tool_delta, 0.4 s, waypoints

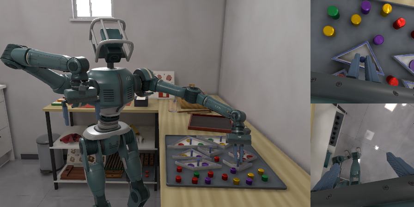R -281 291 827, 0 100 0, -81 0 -59, 110. L 407 538 968, -5 91 -42, -99 0 12, 13. Base. Camera 583, 0 26 96, 100 -1 0

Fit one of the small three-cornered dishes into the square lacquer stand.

L508501477501500498487 B500500500
